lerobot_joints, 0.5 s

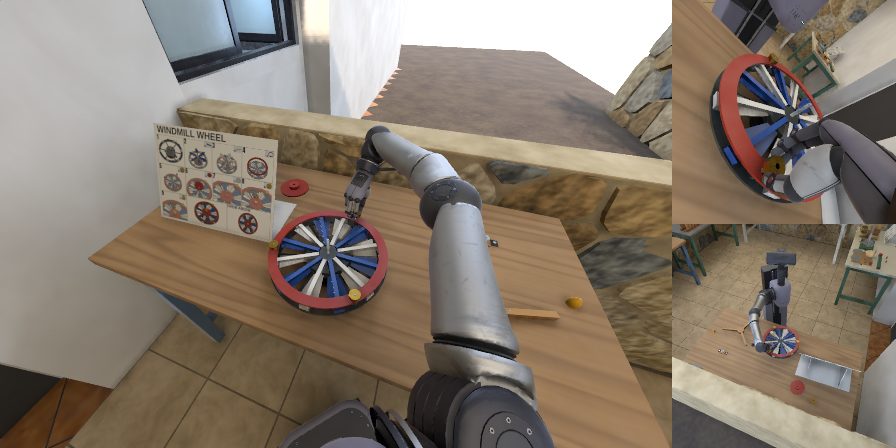R joints 110 40 47 41 -26 -104 -122, 522 -296 102, -1 2 -100, -47 88 2, 17, tips 11 22 104, 19 52 105, 4 53 105, -9 37 47. Torso joints 686. Base. Head -26 46. Camera 124 -37 540, 63 -30 -72, -43 -90 0
{"j1.pos": 109.8, "j2.pos": 39.7, "j3.pos": 47.3, "j4.pos": 41.3, "j5.pos": -25.8, "j6.pos": -104.4, "j7.pos": -122.3, "grip.pos": 22, "thumb_x.pos": 11.3, "thumb_y.pos": 22.4, "thumb_z.pos": 103.9, "index_x.pos": 19.3, "index_y.pos": 51.7, "index_z.pos": 105.2, "middle_x.pos": 4.4, "middle_y.pos": 53.2, "middle_z.pos": 105.5, "ring_x.pos": -9.1, "ring_y.pos": 36.5, "ring_z.pos": 47.2, "t1.pos": 686.0, "forward.pos": 0.0, "left.pos": 0.0, "turn_left.pos": 0.0, "pan.pos": -25.7, "tilt.pos": 45.7}

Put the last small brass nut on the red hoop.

{"j1.pos": 108.9, "j2.pos": 40.0, "j3.pos": 47.2, "j4.pos": 41.8, "j5.pos": -25.7, "j6.pos": -103.5, "j7.pos": -122.9, "grip.pos": 3, "thumb_x.pos": 13.3, "thumb_y.pos": 38.4, "thumb_z.pos": 99.9, "index_x.pos": 18.2, "index_y.pos": 44.8, "index_z.pos": 103.0, "middle_x.pos": 5.4, "middle_y.pos": 44.2, "middle_z.pos": 101.5, "ring_x.pos": -9.1, "ring_y.pos": 36.6, "ring_z.pos": 47.2, "t1.pos": 686.0, "forward.pos": 0.0, "left.pos": -0.1, "turn_left.pos": 0.0, "pan.pos": -25.6, "tilt.pos": 45.7}
